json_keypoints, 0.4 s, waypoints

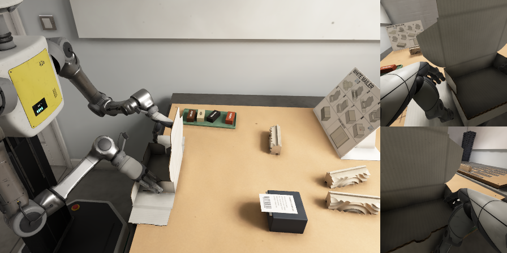R 495 -47 17, 40 32 -86, 73 -68 8, 104, tips 8 -20 128, 27 117 132, 5 128 128, -8 118 129. L 525 143 50, 4 -42 -91, -100 0 -5, 78, tips 11 -4 134, 25 -98 135, 6 -99 135, -11 -100 131. Base. Camera 737 -811 805, -9 82 -56, 100 9 -2
{"right": {"points": [447.2, -85.6, 120.3, 450.4, -4.7, 12.2, 540.3, -89.0, 22.6], "thumb": [7.6, -19.9, 128.0], "index": [27.1, 117.2, 131.8], "middle": [5.1, 128.3, 128.3], "ring": [-7.8, 118.0, 128.9]}, "left": {"points": [520.3, 193.4, 158.5, 476.1, 143.5, 47.3, 574.1, 143.1, 51.8], "thumb": [11.0, -4.3, 133.8], "index": [24.8, -98.1, 135.1], "middle": [6.5, -99.1, 135.5], "ring": [-10.9, -99.7, 131.4]}, "base": [0.0, 0.0, 0.000]}

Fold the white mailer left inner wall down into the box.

{"right": {"points": [450.2, -87.5, 112.6, 450.2, -3.2, 7.1, 541.1, -87.0, 12.8], "thumb": [7.8, -19.9, 128.0], "index": [25.0, 118.3, 131.3], "middle": [6.2, 119.5, 131.4], "ring": [-11.1, 114.4, 130.6]}, "left": {"points": [521.3, 227.6, 169.2, 475.9, 177.6, 58.0, 576.0, 177.3, 62.5], "thumb": [10.7, -3.3, 133.8], "index": [24.8, -99.0, 135.2], "middle": [6.4, -98.4, 135.4], "ring": [-10.9, -99.5, 131.4]}, "base": [0.0, 0.1, 0.000]}
